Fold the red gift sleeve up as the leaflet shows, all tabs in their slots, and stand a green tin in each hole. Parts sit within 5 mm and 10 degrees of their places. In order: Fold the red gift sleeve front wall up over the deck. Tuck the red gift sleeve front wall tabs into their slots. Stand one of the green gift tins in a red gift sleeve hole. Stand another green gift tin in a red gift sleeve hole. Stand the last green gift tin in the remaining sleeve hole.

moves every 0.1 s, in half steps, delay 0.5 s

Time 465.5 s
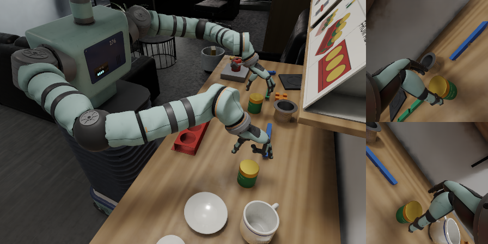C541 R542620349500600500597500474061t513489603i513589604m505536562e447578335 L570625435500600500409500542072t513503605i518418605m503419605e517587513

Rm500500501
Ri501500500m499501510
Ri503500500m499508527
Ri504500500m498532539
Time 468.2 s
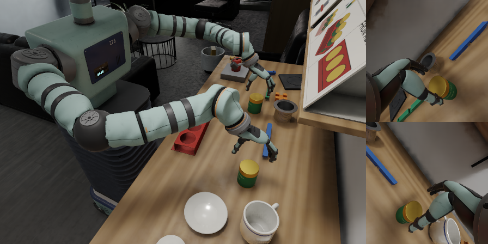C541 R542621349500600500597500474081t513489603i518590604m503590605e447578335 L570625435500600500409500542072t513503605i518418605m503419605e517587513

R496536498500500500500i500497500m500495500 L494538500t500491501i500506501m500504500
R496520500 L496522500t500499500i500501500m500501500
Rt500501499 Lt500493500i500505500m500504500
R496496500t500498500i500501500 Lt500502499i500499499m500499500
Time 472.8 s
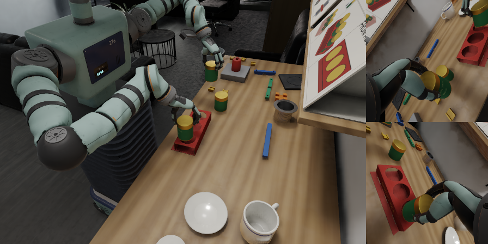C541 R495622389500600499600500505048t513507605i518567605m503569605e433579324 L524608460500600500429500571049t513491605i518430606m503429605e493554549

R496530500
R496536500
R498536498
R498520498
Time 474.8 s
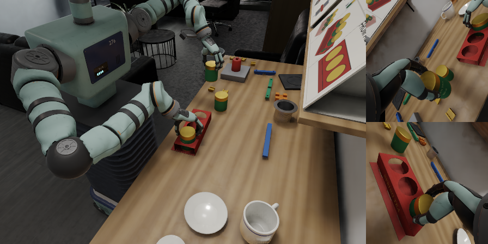C541 R497635389500600499600500505056t512503604i518571605m503572605e432589325 L524608460500600500429500571049t513491605i518430606m503429605e493554549

R491426480502502500500 L466496422
R482434461502504500500t500499500 L462496412500502498500
R469460435500508500500 L460496410500504498500
R460484412500510500500 L460496410
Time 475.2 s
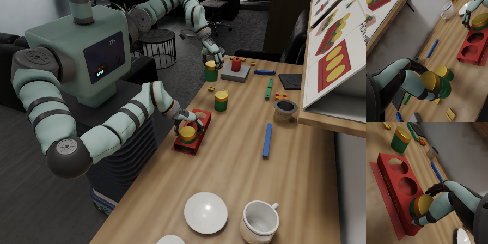C541 R497635389500600499600500505066t513500604i518578606m503578605e432589325 L524608460500600500429500571049t513491605i518430606m503429605e494555549

R455496402500512500500 L460498412500502500500
R455498402500512500500 L462504416
R457498404500512500500 L471524437e518538421
R459498408500512500500 L482544463498502500500e502552454
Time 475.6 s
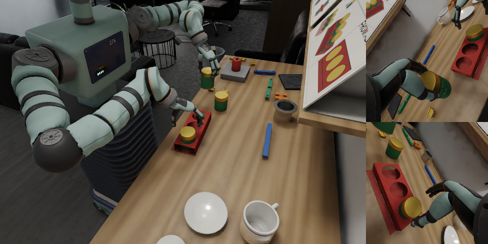C541 R495621385500600500600500503071t512497604i518581605m503581605e430578321 L518608444500600500430500571049t513491605i518430606m503429605e509572534

R466498424500510502500 L491550484e493552484
R473498443500508502500 L496546500
R484496469498506500500 L498528504
hold
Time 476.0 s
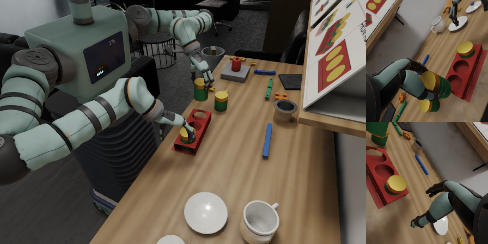C541 R486619364500600500600500495072t512497604i518581605m503581605e409573313 L510609424500600501431499572049t513491605i518430606m503429605e520578510

hold
hold
hold
hold
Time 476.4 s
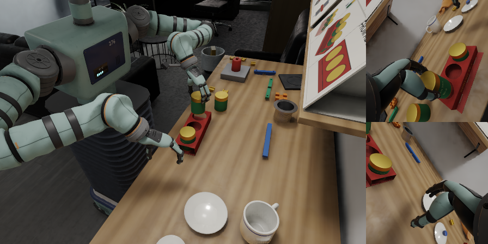C541 R479619346500600501599500487072t512497604i518581605m503581605e392568310 L507620419500600500432500573049t513491605i518430606m503429605e520588504

R498498504 L498494504
R500498504
hold
hold
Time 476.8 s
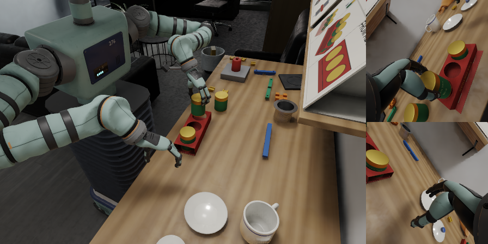C541 R479619345500600500599500486072t512497604i518581605m503581605e391567310 L507621419500600500432500573049t513491605i518430606m503429605e519589505

R498496502
L500498502
L504508500
L508518498
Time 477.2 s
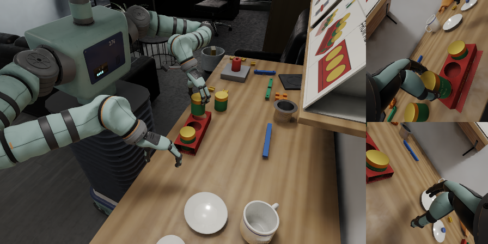C541 R479619345500600500599500486072t512497604i518581605m503581605e392567310 L507621419500600500432500573049t513491605i518430606m503429605e519589505

L506522498
L502520500
L498524502
L498532502
L498536502
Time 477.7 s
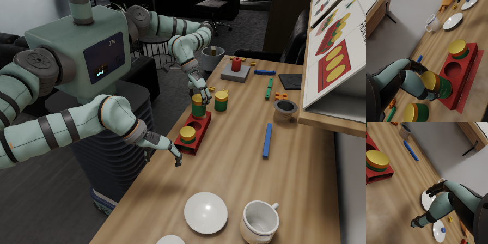C541 R479619345500600500599500486072t512497604i518581605m503581605e392567310 L508623419500600500432500573049t513491605i518430606m503429605e519589505

L498534502
L498520502
hold
L498498502
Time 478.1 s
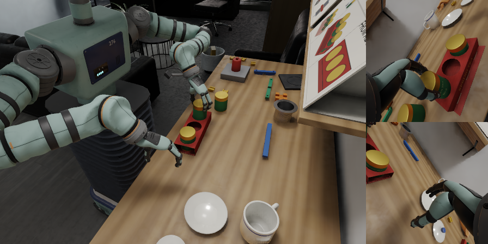C541 R479619345500600500599500486072t512497604i518581605m503581605e392567310 L509629418500600500432500573049t513491605i518430606m503429605e518593506

hold
hold
hold
Lt500489499i499506499m501505499
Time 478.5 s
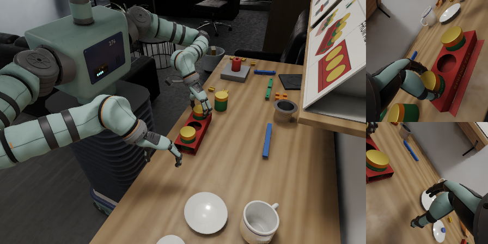C541 R479619345500600500599500486072t512497604i518581605m503581605e392567310 L509635418500600500432500573049t514491605i518430606m503429605e515598507

Lt499500500i500501500m500501500
Lt500501500i500499500m500499500
Lt500501500i500498500m500498500
Lt500501500i500498500m500497500
Lt500502500i500497500m500497500
Lt500507500i500493500m500494500
hold
Lt499505500i499496500
Lm500499500
L498482500t499504500i499497500m500497500
L498452500i500497500
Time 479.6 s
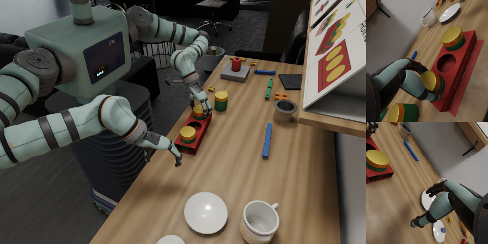C541 R479619345500600500599500486072t512497604i518581605m503581605e392567310 L509635418500600500432500573055t513494605i519427605m504426605e515598507

L502432506t500502500
L509426512
L525440527
L550470550500498500500
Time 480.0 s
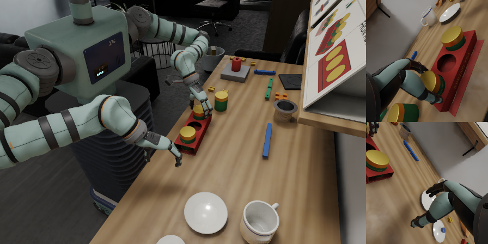C541 R479619345500600500599500486072t512497604i518581605m503581605e392567310 L509635418500600500432500573067t513500605i518421605m504421605e515598507

L563490565
L568498571500498500500
L567500569500496500500
L565500565
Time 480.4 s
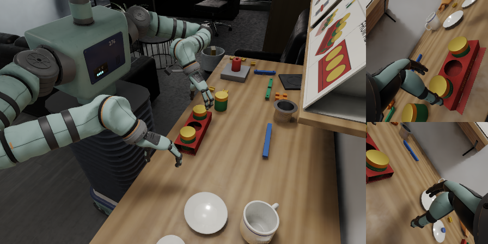C541 R479619345500600500599500486072t512497604i518581605m503581605e392567310 L510622419500600500432500573072t512503605i518418605m504418605e519590507

L548512550
L525530527
L508532510
L500514502
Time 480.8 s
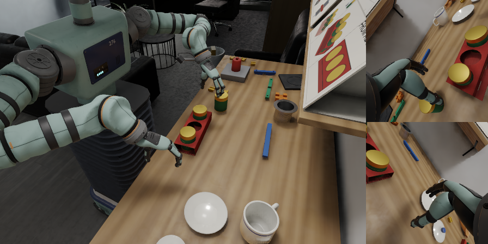C541 R479619345500600500599500486072t512497604i518581605m503581605e392567310 L523619432500600500431500572072t513503605i518418605m504418605e514583523

L498502502
hold
hold
L494516500500498498500
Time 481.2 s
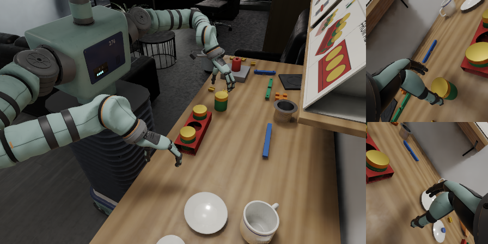C541 R479619346500600500599500486072t512497604i518581605m503581605e392567310 L533621442500600500430500572072t513503605i518418605m504418605e509581534

L490538500t500499500i500502500m500503500
L492544500i500501500m500501500
L496540500t500493501i500505501m500503500
L498524502502500500500t500498500i500502500
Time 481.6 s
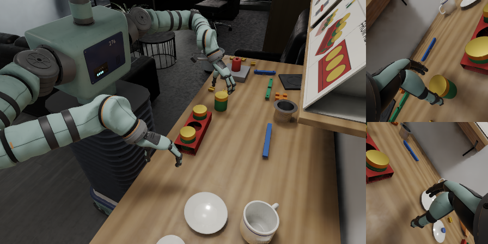C541 R479619345500600500599500486072t512497604i518581605m503581605e392567310 L534625443500600500430500571072t513503605i518418605m504418605e508582534

Lt500496501i500504501m500502500
Lt500503499i500499499
Lt500502500i500499500
Lt500495500i500503500m500503500
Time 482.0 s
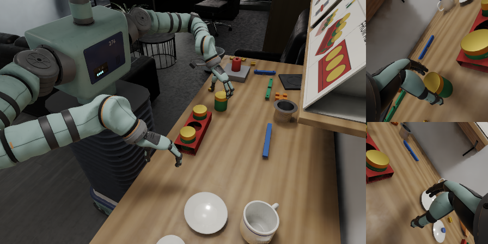C541 R479619345500600500599500486072t512497604i518581605m503581605e392567310 L533632443500600500429500571070t513502605i518420606m504420605e507586534

Lt500499499i500503500m500505500
hold
Lt500500499i500502499m500505500
Lt500497500i500503500m500505500
Lt500495500i500504500m500505500
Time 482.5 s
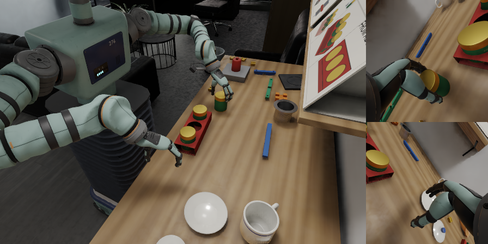C541 R479619345500600500599500486072t512497604i518581605m503581605e392567310 L533635443500600501429500571066t513500605i518422606m504422605e507588533

Lt500495500i500505500m500505500
Lt500496500i500504500m500505500
Lt500501500i500504500m500500499
Lt500498500i500501500m500501500
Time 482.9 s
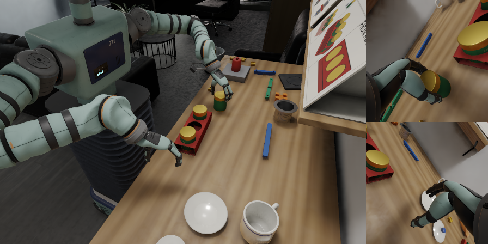C541 R479619345500600500599500486072t512497604i518581605m503581605e392567310 L533635443500600501429500571060t513498605i518425606m504426605e507588533

Lt500489499i500505499m500503499
Lt501480498i500510499m500507499
Lt501478498i500513499m500508499
L498490500
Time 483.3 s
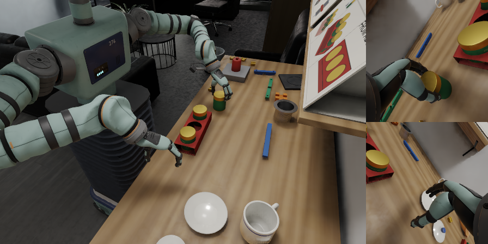C541 R479619345500600500599500486072t512497604i518581605m503581605e392567310 L533635443500600501429500571052t513495605i518430605m504430606e507588533

L498458500t501478497i499514498m500510498
L498424498
L494404494
L485398487
L468416464
L449442440
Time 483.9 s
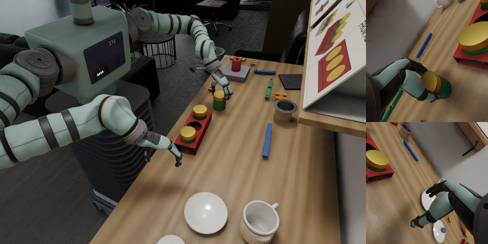C541 R479619345500600500599500486072t512497604i518581605m503581605e392567310 L533635443500600501429500571049t513493605i518431606m503430605e507588533

L438468425500502500500
L434486419e539518400
L432494417498502500500
L430498417498504500500
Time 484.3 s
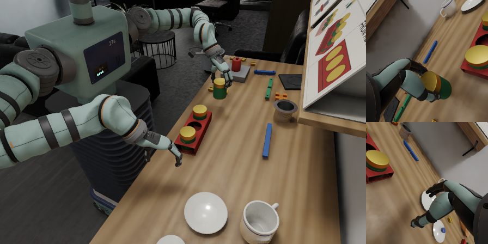C541 R479619346500600500599500486072t512497604i518581605m503581605e392567310 L531616441501600501429500571049t513493605i518432605m503431605e510577532

L430498417
L434500423
L453516446
L473530471
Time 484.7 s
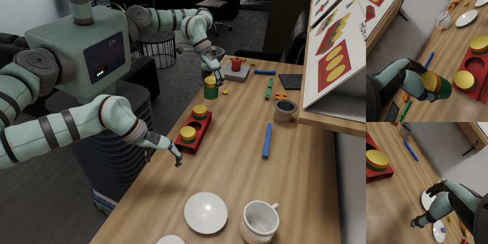C541 R479619345500600500599500486072t512497604i518581605m503581605e392567310 L519608426501600501430500571049t513493605i518432605m503431605e519577514

L490522492
L498504502
hold
L498496502500502500500
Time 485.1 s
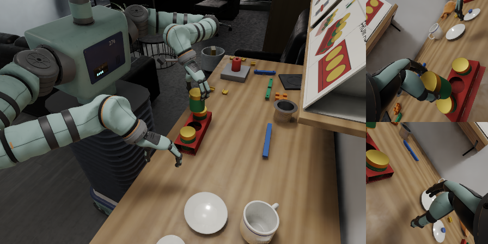C541 R479619345500600500599500486072t512497604i518581605m503581605e392567310 L504609407501600501431500572049t513493605i518432605m503431605e523577489

hold
Lt500478497
L500500502
L506514502
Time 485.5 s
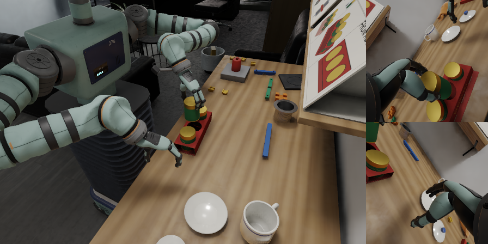C541 R479619345500600500599500486072t512497604i518581605m503581605e392567310 L501614403501600500431500572049t513493605i518432605m503431605e522580484

L512530499
L508538500
L500540502e490542504
L498532502
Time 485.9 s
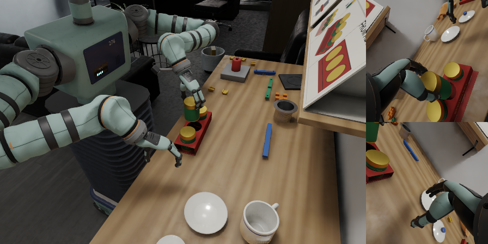C541 R479619345500600500599500486072t512497604i518581605m503581605e392567310 L501614403501600500432500573049t513493605i518432605m503431605e522581484

L498524502
L498526502
L498532502
L498536502
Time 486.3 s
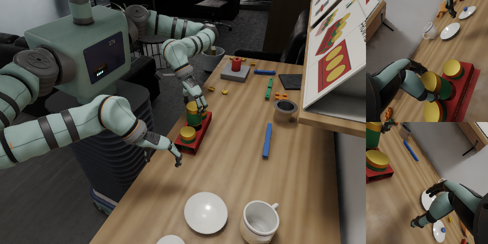C541 R479619345500600500599500486072t512497604i518581605m503581605e392567310 L503620402500600501432500573049t513493604i518432605m503431605e521586485

L500536502
L500522502
hold
hold
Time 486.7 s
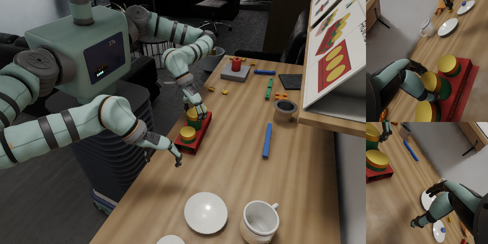C541 R479619345500600500599500486072t512497604i518581605m503581605e392567310 L503627402501600501432500573049t513493604i518432605m503431605e520592486

hold
Lt500489499i500507499m501505499
Lt501500500i500501500m500501500
Lt500501500i500499500m500499500
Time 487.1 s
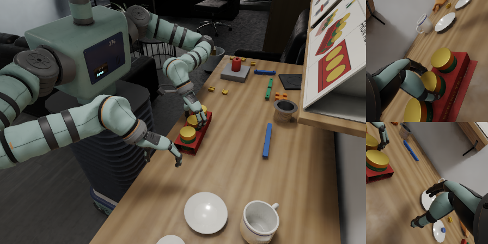C541 R479619345500600500599500486072t512497604i518581605m503581605e392567310 L503635402501600500432500573049t512493604i518432605m503431605e518597487

Lt500501500i500498500m500498500
Lt500501500i500498500m500497500
Lt500502500i500497500m500497500
L498498502t500506500i500492500m500493500
Lt500504500
Lt500502500i500495500
hold
L498480502t500503500i500496500m500496500
L498450502
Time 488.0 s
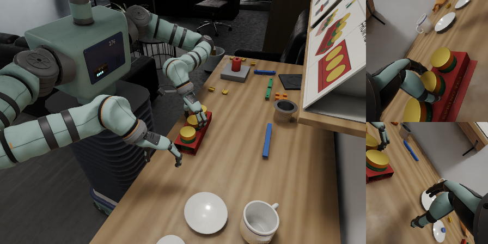C541 R479619345500600500599500486072t512497604i518581605m503581605e392567310 L503635402501600500432500573055t513496604i518429605m503428605e518597487

L497430514
L494424534
L489426553
L487428565
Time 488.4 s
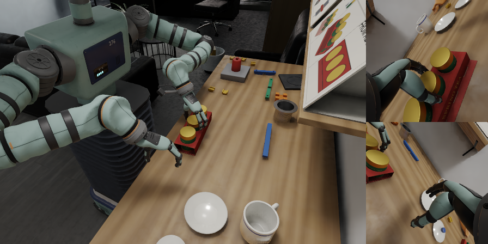C541 R479619345500600500599500486072t512497604i518581605m503581605e392567310 L503635402501600500432500573065t513500604i518422605m503422605e518597487

L487436565
L489448553
L492466534
L497484516
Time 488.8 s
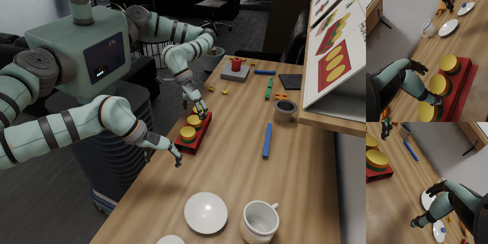C541 R479619345500600500599500486072t512497604i518581605m503581605e392567310 L502622406501600500432501573071t512503604i518419605m503419605e521588489

hold
hold
hold
hold
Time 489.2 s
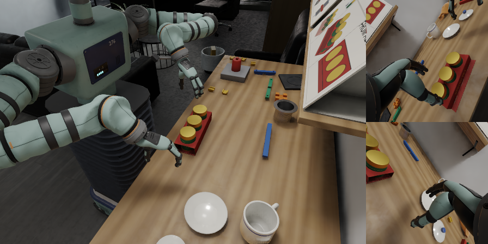C541 R479619345500600500599500486072t512497604i518581605m503581605e392567310 L500609418501600500432501573071t512503604i518419605m503419605e523576498

hold
hold
hold
hold
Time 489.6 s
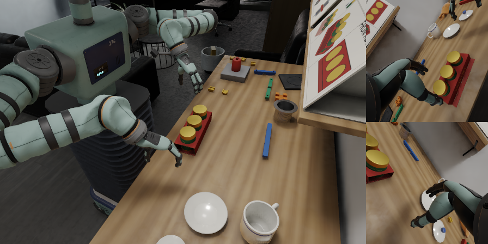C541 R479619345500600500599500486072t512497604i518581605m503581605e392567310 L500607420501600500432500573071t512503604i518419605m503419605e523574500

hold
hold
hold
hold
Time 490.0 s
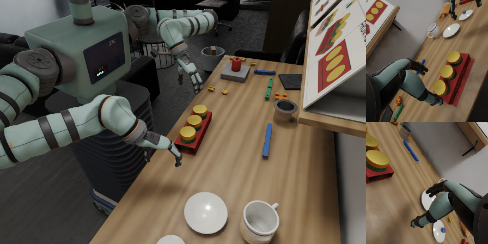C541 R479619345500600500599500486072t512497604i518581605m503581605e392567310 L500607420501600500432500573071t512503604i518419605m503419605e523574500

hold
hold
hold
hold
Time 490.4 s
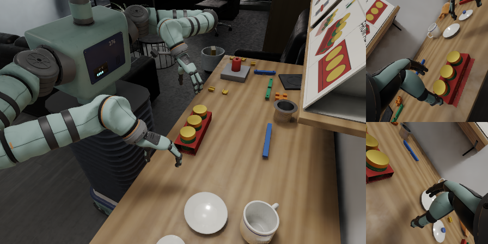C541 R479619345500600500599500486072t512497604i518581605m503581605e392567310 L500607420501600500432500573071t512503604i518419605m503419605e523574500

done
